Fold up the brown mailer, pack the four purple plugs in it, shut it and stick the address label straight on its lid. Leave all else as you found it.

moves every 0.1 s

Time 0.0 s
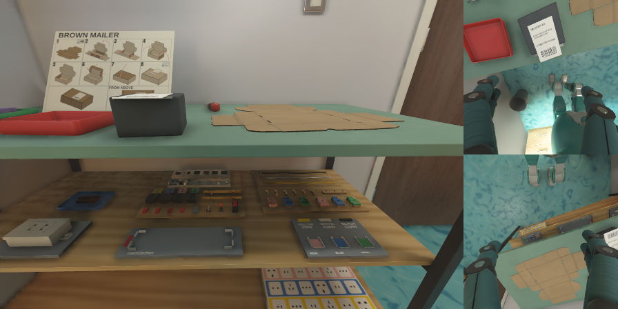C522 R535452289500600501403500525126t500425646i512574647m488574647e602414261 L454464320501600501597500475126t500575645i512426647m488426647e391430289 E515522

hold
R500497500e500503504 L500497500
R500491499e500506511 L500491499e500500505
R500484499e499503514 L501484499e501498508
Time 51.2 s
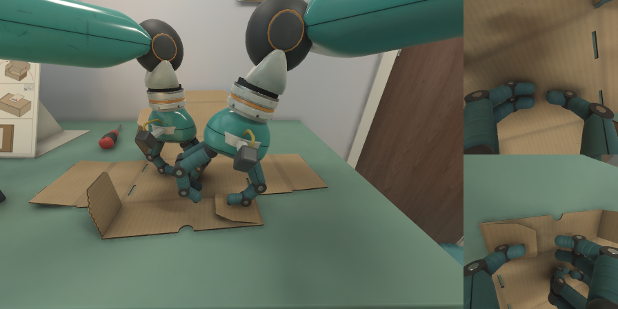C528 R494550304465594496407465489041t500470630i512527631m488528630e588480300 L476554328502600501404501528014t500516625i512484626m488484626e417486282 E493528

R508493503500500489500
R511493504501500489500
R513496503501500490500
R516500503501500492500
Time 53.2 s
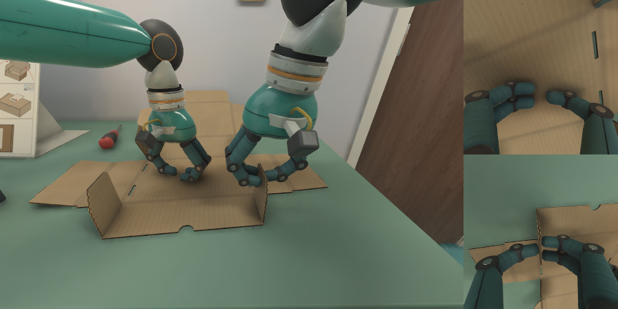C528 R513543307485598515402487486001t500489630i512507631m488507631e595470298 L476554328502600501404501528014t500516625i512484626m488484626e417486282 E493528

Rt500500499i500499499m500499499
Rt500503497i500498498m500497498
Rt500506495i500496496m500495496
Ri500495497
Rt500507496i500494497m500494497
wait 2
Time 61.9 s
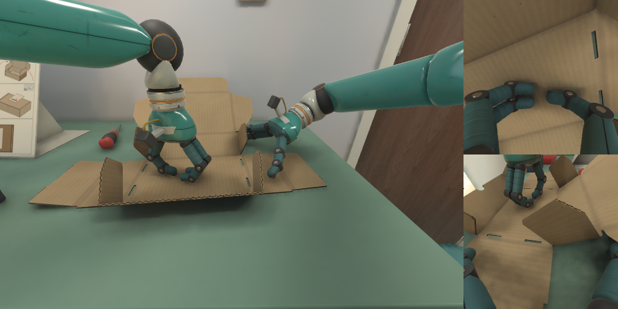C528 R510552345418549470466500594126t500398626i512601630m488602628e580498296 L476554329502600501404501527014t500516625i512484626m488484626e418486282 E493528

R502500483503499503500i500502498
R503499482503499503500i500503498
R502499483503499503500
R501499482504499503500
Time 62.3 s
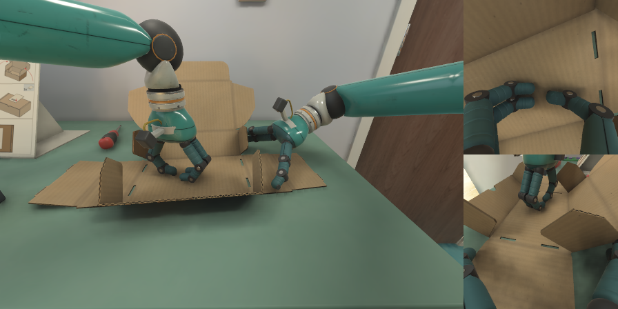C528 R511551337416547472466494594126t500398626i512604627m488602628e593500291 L476554329502600501404501527014t500516625i512484626m488484626e417486282 E493528

R501498482505499503500
R500499483505500502500i500498502
R494501489504505501500i500497503
R488502496502511500500i500496503
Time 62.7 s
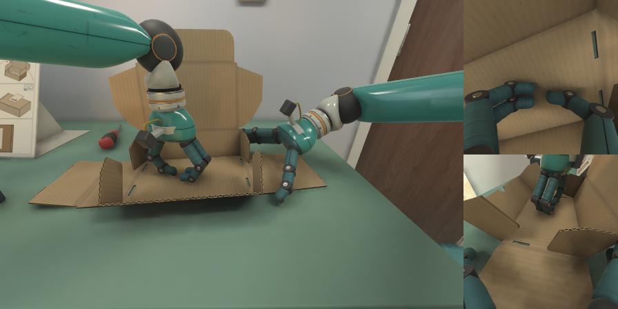C528 R511550331415547477468487594126t500398626i512606625m488602628e603501286 L476554329502600501404501527014t500516625i512484626m488484626e417486282 E493528

R485502499501514500500i500495504e514498492
R485501499501513500500t500504504m500495504
R490501499500507500500t500512510m500487508
R495500499498501500500t500509508i500499501m500487508
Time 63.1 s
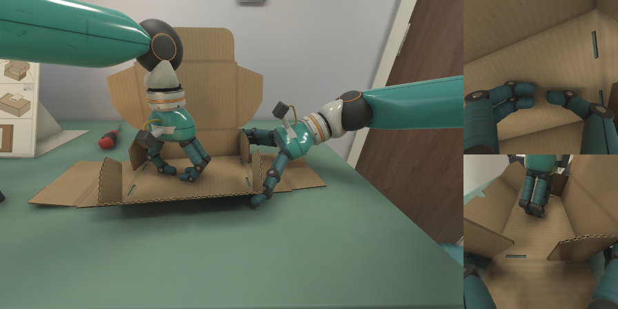C528 R506550331412547496488486598126t500400628i512603628m488598632e608500283 L475554329502600501404501527014t500516625i512484626m488484626e417486282 E493528

R496499500497500500500t500499498m500489507
R496499501497500499500m500490507
R497499501496500499500t500510507i500493506m500498501
R498499501496500499500t500520513i500489508m500494502
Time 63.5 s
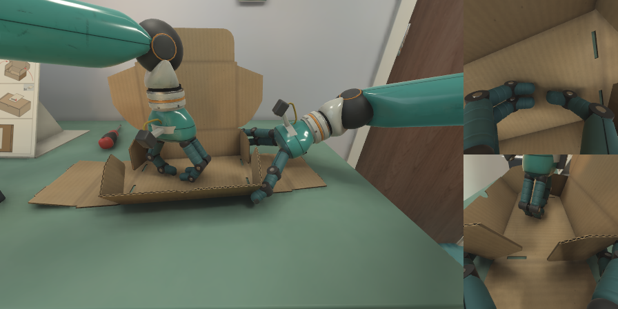C528 R507549331412547494488489599126t500401628i512604627m488591637e608499283 L475554328502600501404501527014t500516625i512484626m488484626e417486282 E493528

R498499501496500500500t500525515i500485510m500490504
R497500502496500500500i500487509m500489505
R497500502496501499500t500515508m500488506
R497500502496501499500t500512506i500492505m500486506
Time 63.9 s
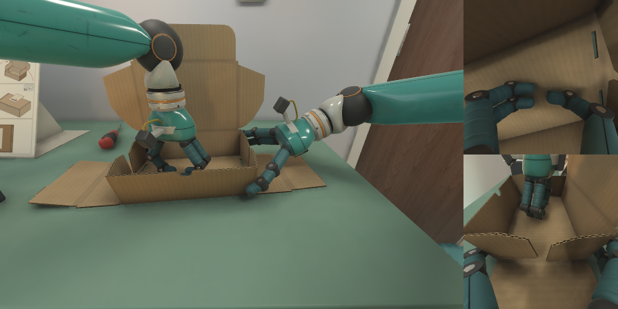C528 R507548331412547492487494599126t500415638i512595634m488587638e607499284 L475554329502600501404501527014t500516625i512484626m488484626e417486282 E493528

R497500502496501499500i500492505m500486507
R497500502496501499500t500510505m500485507
R498499502495501500500t500510505m500485507
R499499501495501500500t500512506i500493504m500482508
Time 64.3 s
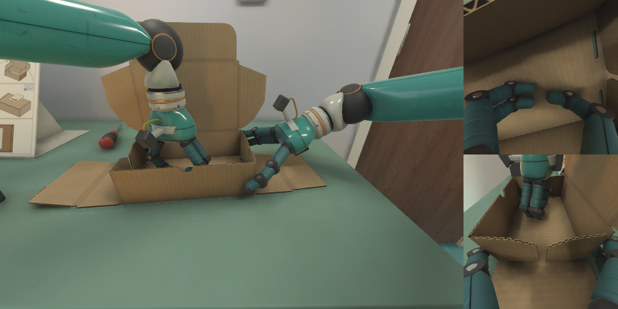C528 R507547331412547491488497599126t500418640i512591636m488584639e607498284 L475554329502600501404501527014t500516625i512484626m488484626e417486282 E493528

Ri500493503m500481508
Rt500512505m500480508
Ri500496502m500479509
R498502501i500497501m500478509
Rt500511505m500477509 L496514499
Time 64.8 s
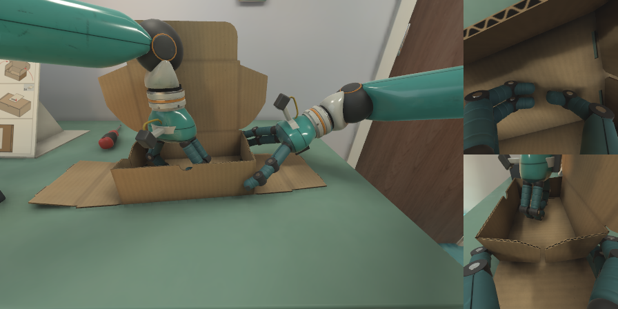C528 R508547331412547491488498599126t500420642i512586638m488583641e607498284 L475554329502600501404501527014t500516625i512484626m488484626e417486282 E493528

Rm500476509 L495499499t500507504i500494504m500494504
L495482499498499501500t500511505i500491504m500490504
R498502500497500499500 L495468500499496500500t500510502i500490502m500490502
Rt500513506m500476509 L493462500500492499500t500507501m500493501
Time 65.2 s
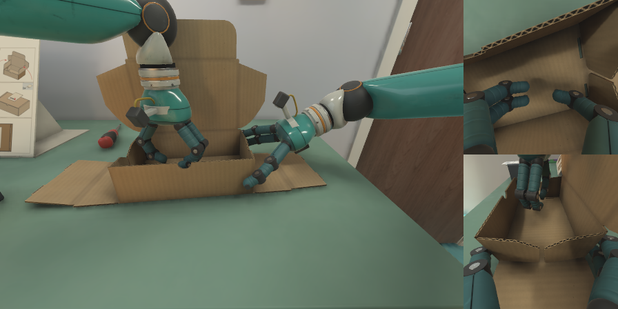C528 R507546331412547490489499599126t500419641i512585638m488582641e608497284 L474544328501600500403501523034t500527629i512475630m488475630e415482281 E493528

R500503500 L489467499499488498500
Rt500513505m500474508 L485472500499486497500
L482474500499484496500m500499500
L480476499499484496500e478486490
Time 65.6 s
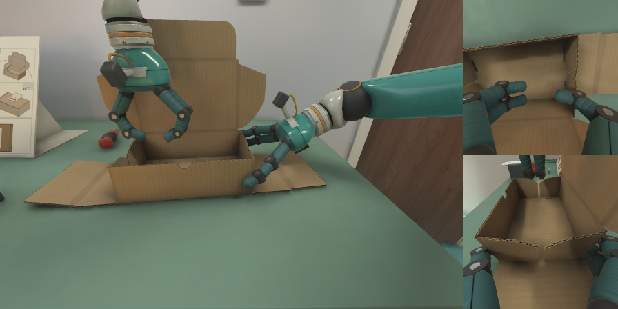C528 R507546331412547490489499599126t500419641i512585638m488581642e607497284 L467531327507600500400507501039t500529630i512473630m488472631e408477279 E493528

L474482498499487496500
Rt500513505i500501500m500474508 L466488497500491496500
L459498496500495496500
L454505495500498496500
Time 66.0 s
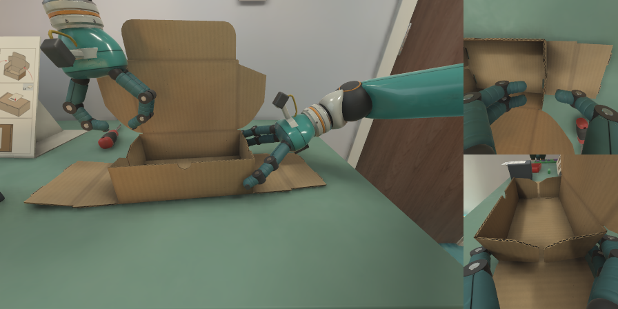C528 R507546331412547490489499599126t500419641i512586638m488581642e607497284 L451527326513599502401513489040t500529630i512472630m488472631e396473271 E493528

Rt500510504i500490504m500476508 L452512495499499497500
L452517495499500498500
Ri500491504m500475508 L455521495500500498500
L459523495500500498500
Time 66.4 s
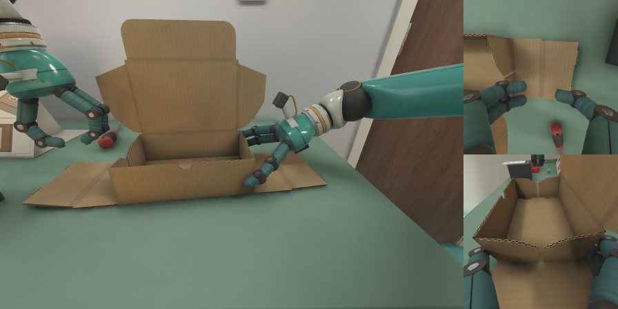C528 R507546331412547490489499599126t500418640i512582640m488580642e607497284 L433533324516599501402516489040t500529630i512472630m488472631e384475260 E493528

L467525496500500498500
L476526498e493505489
Ri500494503m500478507 L487527499
L495526499
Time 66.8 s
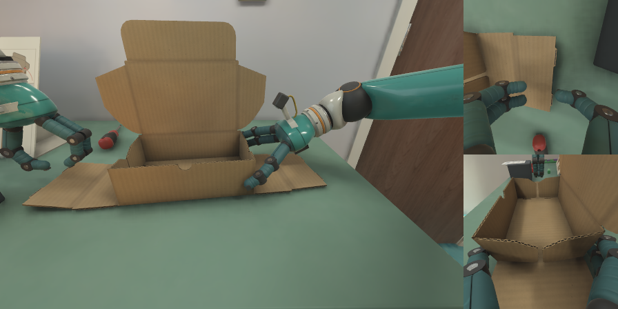C528 R507547331412547490489499599126t500417640i512581640m488579643e607497284 L422546322518598501402518489040t500529630i512472630m488472631e381478254 E493528

L501525499
Ri500492504m500479507 L504521500
L508513500
L512504501500500499500
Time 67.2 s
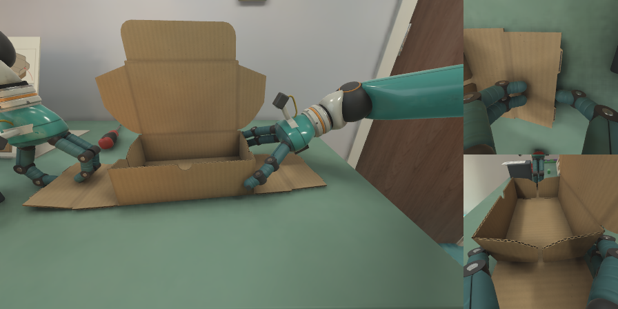C528 R507547331412547491489499599126t500417640i512581641m488579643e607497284 L424553323518598502402518489039t500529629i512472630m488472630e382483255 E493528

Ri500491504m500480507 L515499502500500498500
L515496502500500496500
L513489502501500493500
Ri500490505 L511483501501500490500
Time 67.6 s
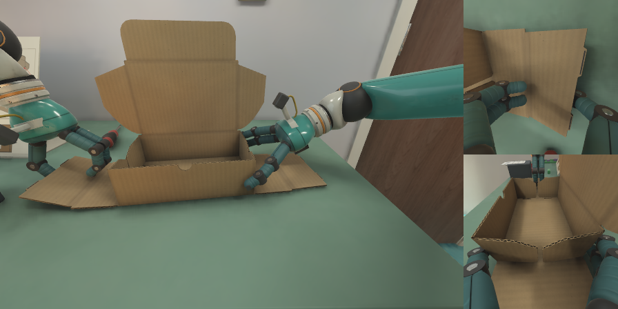C528 R507547331412547491489499599126t500416640i512581641m488579643e607497284 L430549323525597502404526489040t500530630i512472630m488472630e383483256 E493528

L509478501501500488500
Ri500488505m500481506 L509475501501500487500
L511473502501500488500
L513473502501500490500
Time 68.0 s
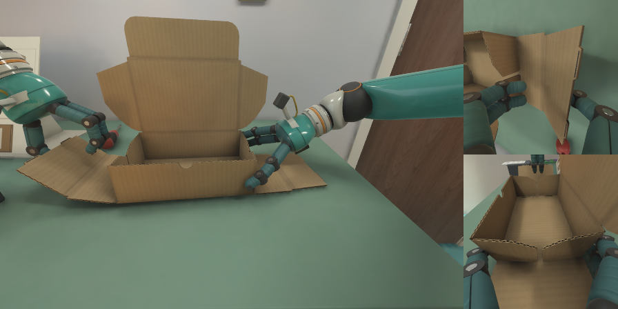C528 R508547331412547491489499599126t500416639i512580641m488579643e607497284 L435538324542591504410542490041t500530630i512472630m488472630e381482253 E493528

L516475502501500493500t500498499e499492502
Rm500483506 L518477502500500496500
L521479503
L524480503
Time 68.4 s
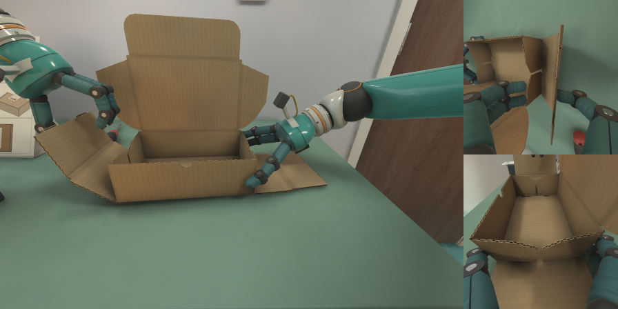C528 R508546331412547491489499599126t500416639i512580642m488578643e607497284 L444527325547588505412547490040t500530629i512472630m488472630e381478255 E493528

L526483503t500498500
L524486503
L515492502
Rm500484505
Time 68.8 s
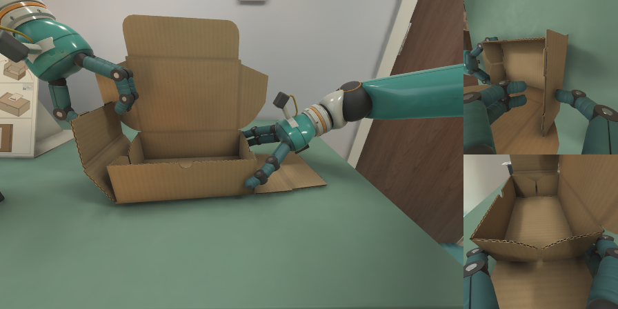C528 R507546331412547490489499599126t500416639i512579642m488578643e607497284 L452522326547588504412547490039t500529630i512472630m488472630e385477260 E493528

hold
L498499500i500504500m500504500
L488493499500500501500t500498499i500501500m500501500
Ri500490504m500485505 L475488499500500504500t500496498i500502499m500502499
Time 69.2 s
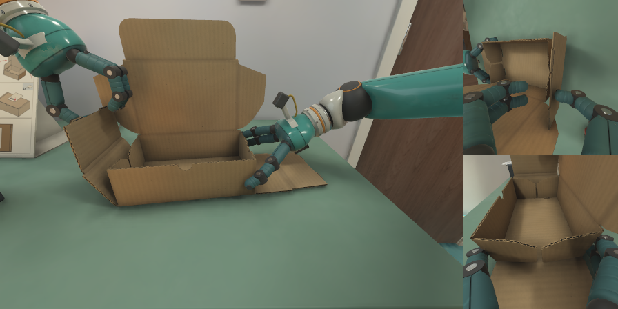C528 R507546331412547490488499599126t500416639i512579642m488578643e607497284 L448520325545589504412546490037t500528629i512474630m488474630e384476259 E493528

L467490499500500505500t500497499
L465496499499500506500t500497499i500502499m500502499
L464503499499500506500t500497500i500502500m500502500e492490491
L462508500499500507500t500497500i500503500m500503500
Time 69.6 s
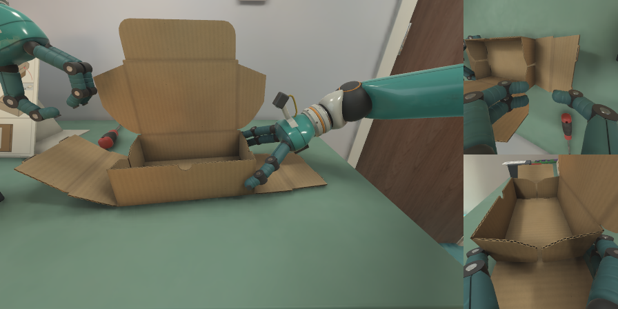C528 R507546331412547490488499599126t500416639i512579642m488578643e607497284 L432519325537593504408538490031t500524628i512476629m488476630e380472255 E493528

L461510499499500507500t500501501i500500501m500500501
Rm500486505 L462510499499500507500t500498500i500502500m500502500
L462510500499500508500t500500501i500500501m500500501
L464509500499500507500t500497499i500503499m500503499
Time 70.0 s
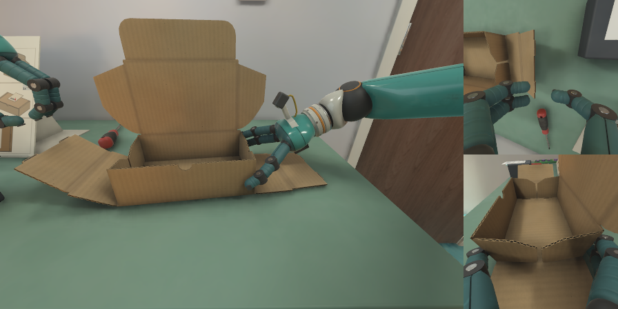C528 R507546331412547490489499599126t500416639i512579642m488578643e607497284 L415524324527596502404527489029t500523629i512477630m488477630e378471252 E493528

L478506500500500505500t500501501i500500501m500500501
L493502500
hold
Rm500487504 L500500500500500500500
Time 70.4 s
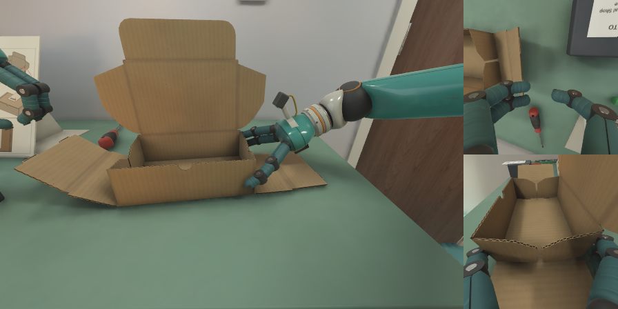C528 R507546331412547490489499599126t500416639i512579642m488579643e607497284 L411525324524597502404524489029t500524630i512478631m488477631e377470251 E493528

Rt500516507i500486505m500484505 L499504500
Rt500523509i500480507m500478507 L493521498
Rt500524509i500479507m500477507 L489539496
Ri500478507 L495543497
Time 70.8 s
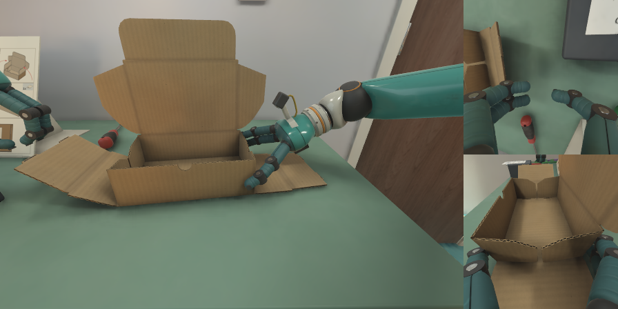C528 R507546331412547490488499599126t500416639i512579642m488578643e607497284 L408536323524597502404524489029t500524630i512477631m488477631e377474250 E493528

Rt500520508i500480506m500481506 L505536499501500499500e502513501
Rt500515507i500487505m500487505 L515520501
Rt500510505i500496502m500492503 L524505502500500498500
Rt500507504i500502499m500497502 L532494504500500497500
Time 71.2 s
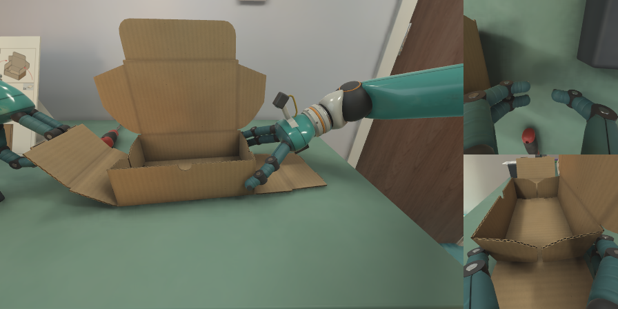C528 R507547331412547490488499599126t500415639i512580641m488579643e607497284 L416543324527596503404527489029t500524630i512477631m488477631e378478251 E493528

Rt500508504i500501500m500494503 L536489504500500497500
Rt500515507i500492503m500487505 L536487504501500497500
Rt500523508i500483506m500479507 L536489504501500497500
Ri500482507m500478507 L534490504500500497500
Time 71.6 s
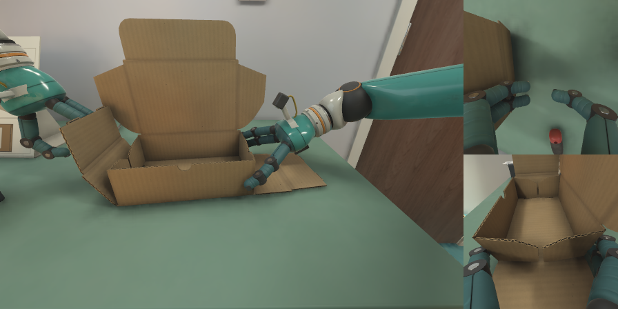C528 R507547331412547490488500599126t500418641i512580641m488580642e607497284 L432538326531595504406532489029t500524630i512477631m488477631e382479256 E493528

Rt500524508i500480507m500476507 L532490504500500497500
Rt500526509i500478508m500474508 L528492503500500497500m500499499
Ri500478508 L525494503501500497500e507499509
Ri500478508 L524496503501500497500e507499508
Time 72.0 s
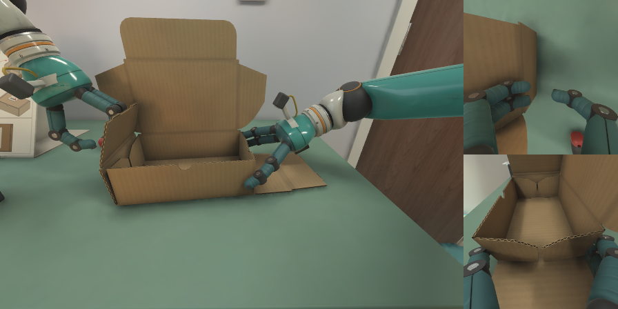C528 R507547331412547490488500599126t500417640i512579641m488579643e607497284 L443534327535594504407535489029t500524630i512478631m488478630e385479260 E493528

Rt500525509m500476508 L523499502i500499500m500497501
Rt500523508i500479507m500478507 L522503502502500500500
Rt500520508i500481507m500480507 L520508502505501502500i500498500
Rt500518507i500482506m500482506 L516511502509500506500
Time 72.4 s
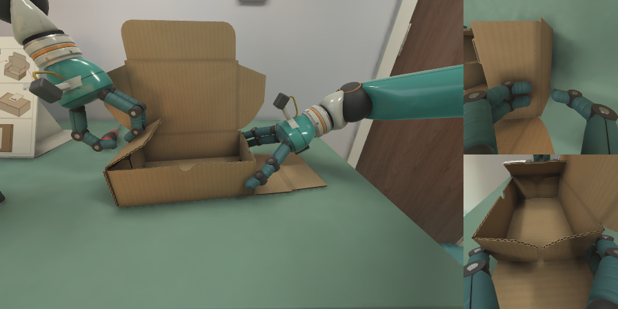C528 R508547331412547490488499599126t500417640i512579642m488579643e607497284 L452535329535593509407535492028t500524630i512480629m488478629e388481263 E493528

Rt500516507i500483506m500484506 L513513502511500509500i500496502m500496502
Ri500484506m500485506 L509512501513500511500i500495504m500496503
Rt500512505i500489504m500489504 L506512501514500512500t500497500i500497505m500500502
Rt500504502i500496502m500496502 L502512500514499512500t500496498i500498504m500503499
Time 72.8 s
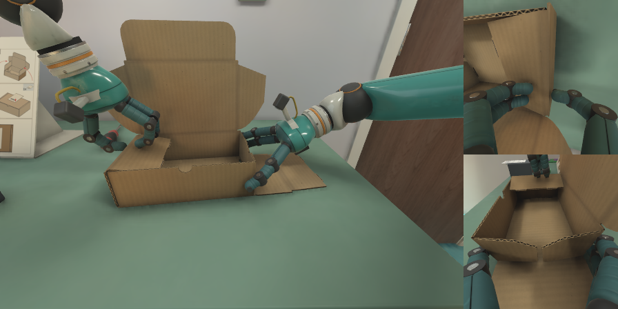C528 R507547331412547491489498599126t500416640i512580641m488580643e607498284 L456538330520594528402522497026t500523630i512482625m488476631e389481264 E493528

Rt500500499i500501500m500501500 L499513499515499512500t500491496i500501503m500508497
Rt500498499i500501499m500502499 L498514499516498511500t500492496i500502503m500508497
R499501500498500500500t500497498i500502498m500502498 L498513499517498509500t500496499m500503499
Rt500498499 L498512499517498508500t500497500i500505500m500502500
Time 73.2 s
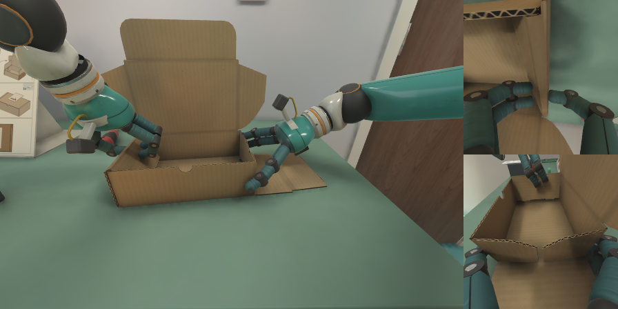C528 R507547331412547490489500599126t500413638i512583640m488582642e607498284 L455541330507588548400509497019t500518627i512481629m488483629e389483263 E493528

Rt500499499 L498511500517498508500t500497500i500505499m500501500
L498511500518498508500t500498501i500504499
Ri500505498m500501499 L498510499517498506500t500497500i500505498m500501500
Rt500506504i500501500m500497501 L498506499510499503500t500495499i500507497m500503499
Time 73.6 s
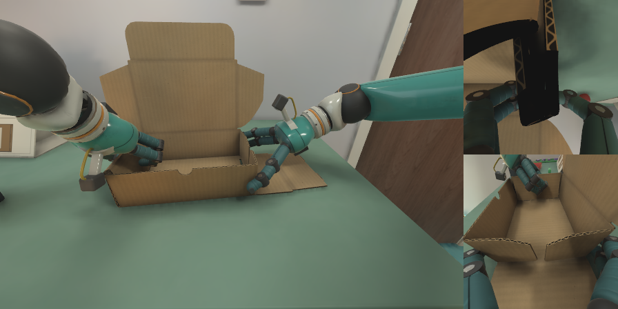C528 R507547331412547490488500599126t500410636i512589636m488585639e607498284 L455545330496572569400499495016t500517628i512484628m488484629e389491260 E493528

Rt500513507i500494504m500492504 L498502499504501499500t500493498i500507497m500505499
Rt500520510i500483508m500485507 L498500500501503498500t500493498i500507497
Rm500485507 L499499500500504497500t500493498i500508497m500505499
Rt500512506i500489505m500489505 L500498500500504497500t500493498i500508497m500504499
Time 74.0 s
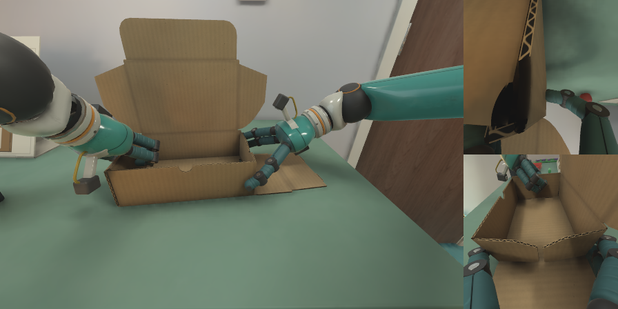C528 R508547331412547489488501599126t500417640i512581640m488581642e607498284 L454544330501571571400503499008t500514628i512488627m488489627e387491258 E493528

Rt500506503i500499501m500493503 L500498499500503497500t500492497i500508497m500504499
Rt500503502i500502500m500496502 Lt500491496i500509496m500505499
Rt500501501i500503499m500498501 L501500500500501499500t500490495i500510495m500505498
Rt500500499i500503499m500499501 L501500500t500489495i500511494m500506498
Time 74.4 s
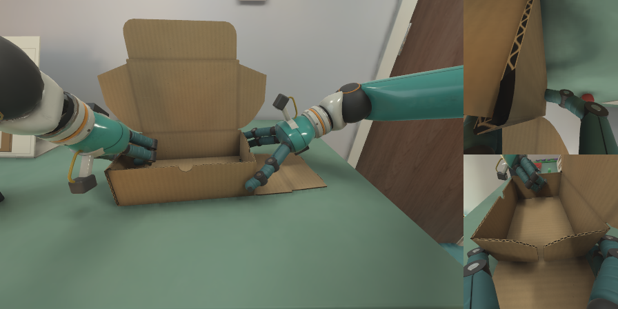C528 R508547331412547490488501599126t500414639i512586639m488582641e607498284 L454544330505571571400505501005t500513629i512490628m488491628e385490256 E493528

Rt500500499i500502499m500499501 Lt500488494i500511493m500506497
Rt500500499m500499501 Li500512493m500507497
Rt500500501m500499500 Lt500487493i500513492m500508496
Ri500497501
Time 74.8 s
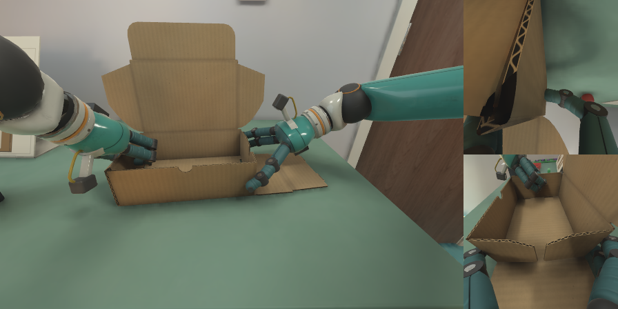C528 R507547331412547490489501599126t500412637i512588637m488583641e607498284 L454544330504571571400505501005t500513630i512490628m488491628e386490256 E493528

Rt500503502i500495502m500497501
Rt500503502i500498501m500498501 Lt500486492i500514491m500508496
Rt500502501i500500501m500499500 L500501500501500500500
Ri500501500 L500505500504498503500t500487492i500513491m500507496
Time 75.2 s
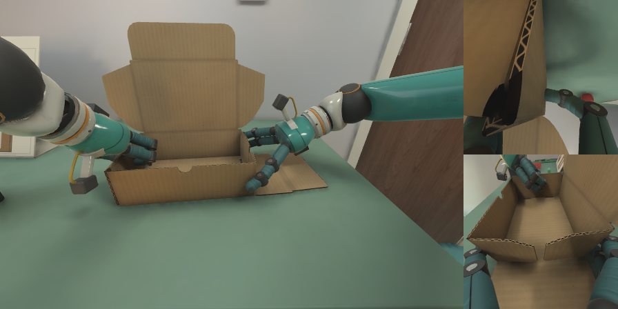C528 R507547331412547490489501599126t500412637i512588637m488583641e607498284 L454544330504570571400505501004t500512630i512490628m488491629e386491256 E493528

Rm500501500 L501509499506496506500t500489494i500512492m500506497
L501512499505496505500t500490495i500511493m500505498
L501515498503498503500t500491495i500510494m500504498
Ri500499500 L500518498t500489493i500505500m500503498e504508501
